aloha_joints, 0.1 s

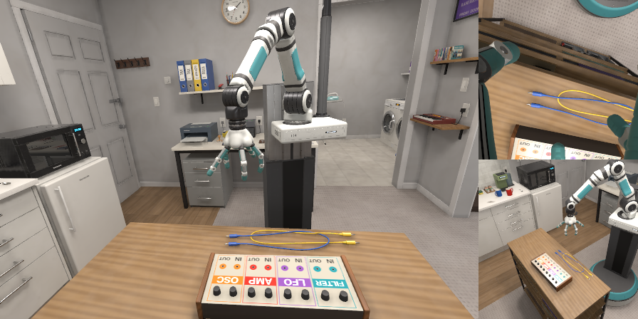R joints 43 22 111 0 47 -83, 418 -333 207, 0 0 -100, 77 64 0, 122, tips 0 -72 147, 113 -36 129, 40 54 147, -40 54 147, -113 -36 129. Torso joints 788. Base. Camera 1172 -397 505, -94 7 -33, 10 99 -7
[0.752, 0.383, 1.944, 0.003, 0.815, -1.443, 0.77, 0.000, -0.072, 0.147, 0.113, -0.036, 0.129, 0.040, 0.054, 0.147, -0.040, 0.054, 0.147, -0.113, -0.036, 0.129, 0.788, 0.000, 0.000, 0.000]

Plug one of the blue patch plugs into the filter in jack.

[0.742, 0.418, 1.913, 0.003, 0.812, -1.146, 0.66, 0.000, -0.064, 0.147, 0.112, -0.036, 0.129, 0.033, 0.045, 0.147, -0.033, 0.045, 0.147, -0.112, -0.036, 0.129, 0.788, 0.000, 0.000, 0.000]
